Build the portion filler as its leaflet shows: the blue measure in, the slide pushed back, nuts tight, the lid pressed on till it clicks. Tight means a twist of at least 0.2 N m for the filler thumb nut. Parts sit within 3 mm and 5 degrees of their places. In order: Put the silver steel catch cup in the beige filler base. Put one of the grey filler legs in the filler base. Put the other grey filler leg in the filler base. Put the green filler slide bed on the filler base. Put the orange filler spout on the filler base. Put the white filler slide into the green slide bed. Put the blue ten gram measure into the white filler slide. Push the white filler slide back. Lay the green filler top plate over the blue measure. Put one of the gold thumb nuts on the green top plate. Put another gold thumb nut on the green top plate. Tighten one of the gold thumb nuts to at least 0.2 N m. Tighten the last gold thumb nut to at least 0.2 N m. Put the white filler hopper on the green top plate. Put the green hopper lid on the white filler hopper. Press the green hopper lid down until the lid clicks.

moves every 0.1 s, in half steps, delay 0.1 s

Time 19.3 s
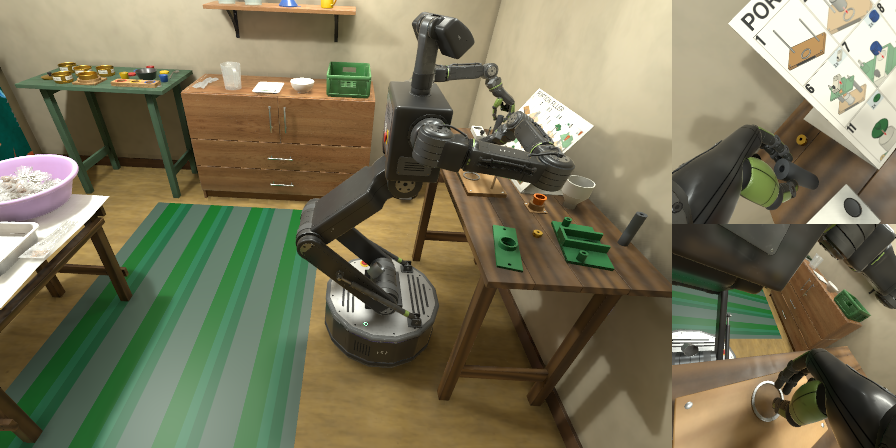C537 R637654554501600500433501574006t515537624i524559625m506558625r490540566l479539560e648611464 L698646661500600501405500532023t515474624i524437626m506435625r490460566l479461559e601601664

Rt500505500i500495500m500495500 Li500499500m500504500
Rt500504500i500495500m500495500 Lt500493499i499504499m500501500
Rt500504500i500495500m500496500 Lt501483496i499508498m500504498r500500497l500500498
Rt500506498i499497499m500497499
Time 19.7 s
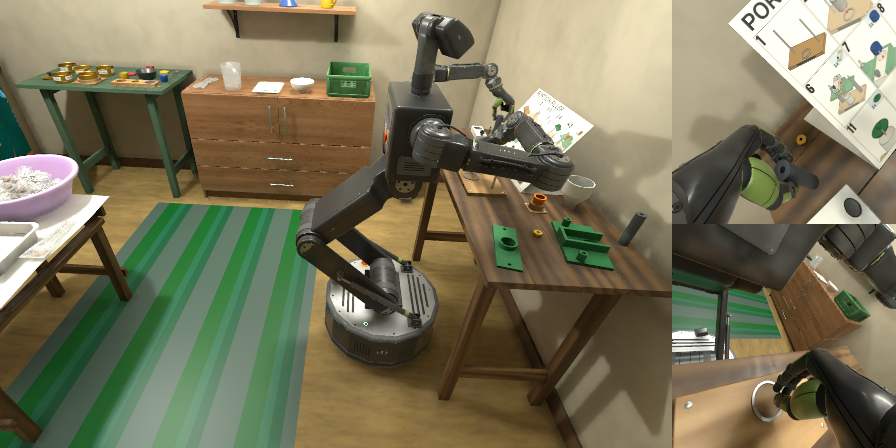C537 R637654554501600500433501574000t515541625i524553626m506552626r490540566l479539560e648611464 L698646661500600501405500532021t515473624i524438626m507437625r490460565l479461559e601601664

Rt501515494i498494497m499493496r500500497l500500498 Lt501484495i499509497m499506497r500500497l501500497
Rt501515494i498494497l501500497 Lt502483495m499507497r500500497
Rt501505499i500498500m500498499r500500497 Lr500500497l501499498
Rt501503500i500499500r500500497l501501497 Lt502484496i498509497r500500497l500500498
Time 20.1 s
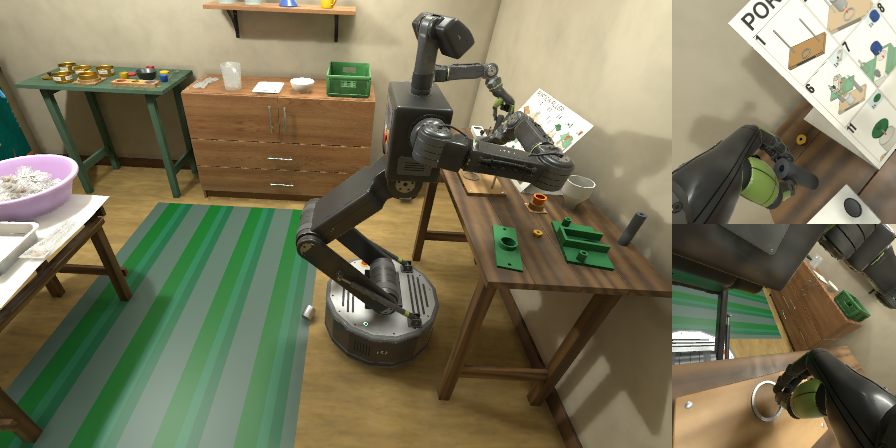C537 R637654554501600500433501574000t515544624i523552625m506551625r490540563l479539557e648611464 L698646661500600501405500532019t515472624i525438625m506437625r490460561l479460555e601601664

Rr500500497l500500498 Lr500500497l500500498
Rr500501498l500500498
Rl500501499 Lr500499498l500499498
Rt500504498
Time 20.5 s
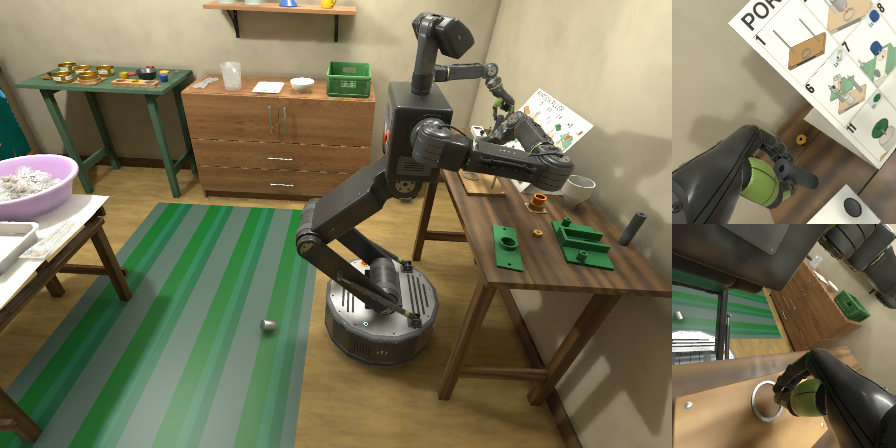C537 R637654554501600500433501574000t515544625i524553625m506552625r490541560l479540555e648611464 L698646661500600501405500532019t515472624i524438625m506437625r490460558l479460553e601601664

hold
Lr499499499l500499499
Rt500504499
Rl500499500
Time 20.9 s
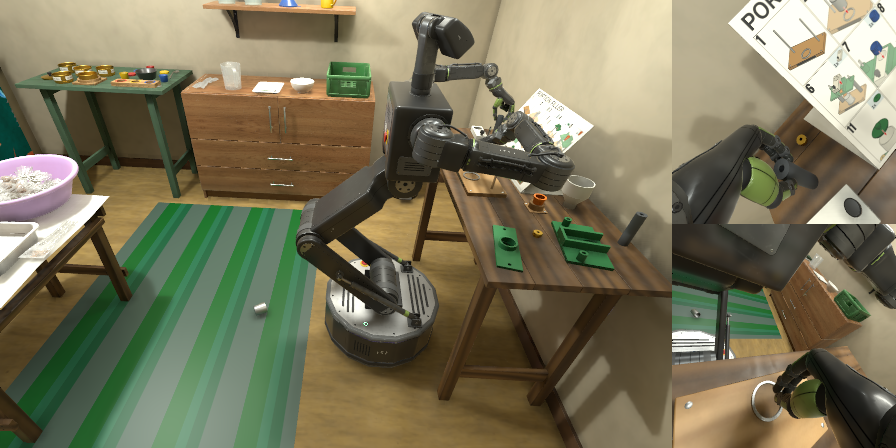C537 R637654554501600500433501574000t515543624i523553625m506552625r490541560l479541554e648611464 L698646661500600501405500532019t515472624i524438625m506437625r490459557l478459552e601601664

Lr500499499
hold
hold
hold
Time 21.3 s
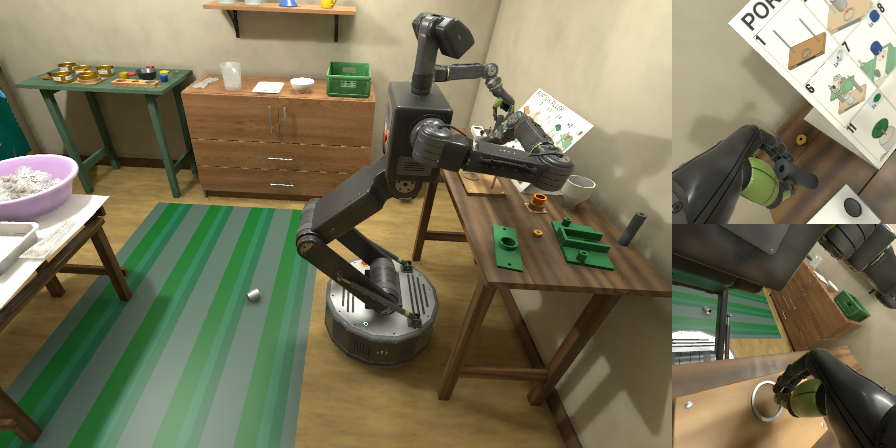C537 R637654554501600500433501574000t515544624i524553625m506552625r490541560l478540555e648611464 L698646661500600501405500532019t515472624i524438625m506437625r490458556l478459551e601601664

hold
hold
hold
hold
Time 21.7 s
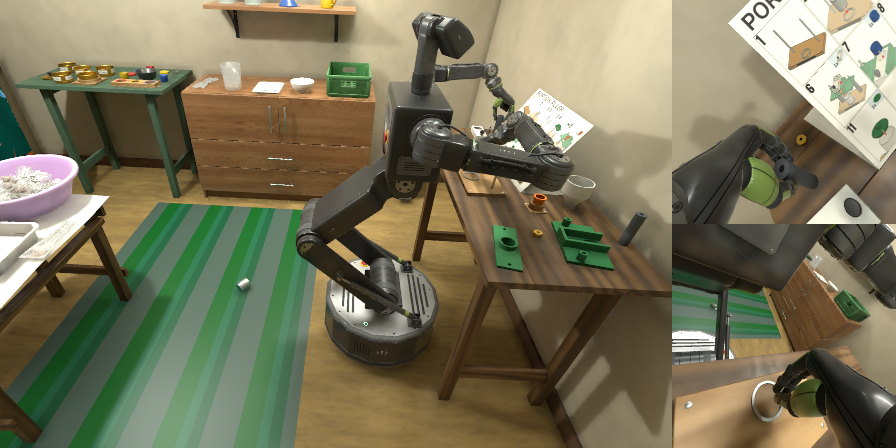C537 R637654554501600500433501574000t515544624i524553625m506552625r490541560l478540555e648611464 L698646661500600501405500532019t515472624i524438625m506437625r490458556l478459551e601601664

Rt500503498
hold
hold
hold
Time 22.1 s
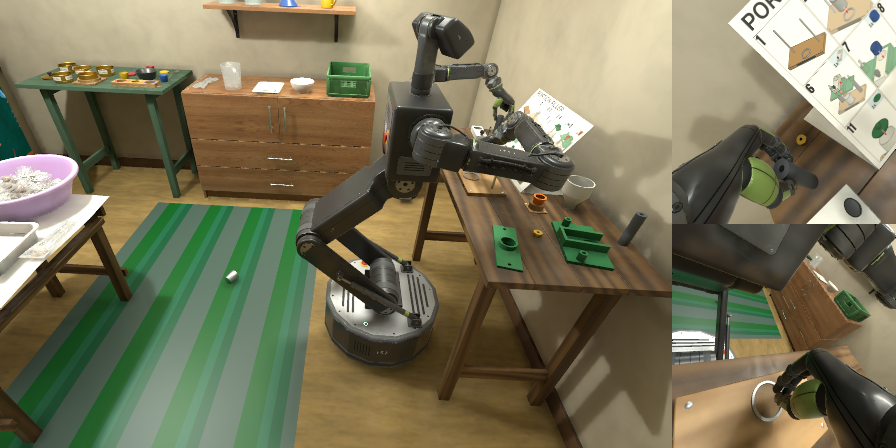C537 R637654554501600500433501574000t515543624i523552625m506551625r490541560l478540555e648611464 L698646661500600501405500532019t515472624i524438625m506437625r490458556l478459551e601601664

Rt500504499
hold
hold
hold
